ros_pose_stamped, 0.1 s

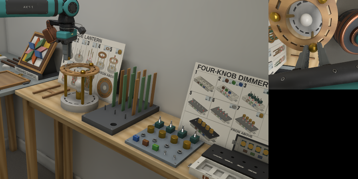R 636 -160 236, -1 -1 -100, -97 -23 1, 21. Camera -409 -1043 619, 83 42 -36, 47 -88 7
pose: {position: {x: 0.6362, y: -0.1595, z: 0.2357}, orientation: {x: 0.784, y: -0.621, z: 0.000, w: 0.005}}
gripper: {position: 0.0207}

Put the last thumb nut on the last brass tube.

pose: {position: {x: 0.6385, y: -0.1452, z: 0.2168}, orientation: {x: 0.784, y: -0.621, z: 0.000, w: 0.001}}
gripper: {position: 0.0109}
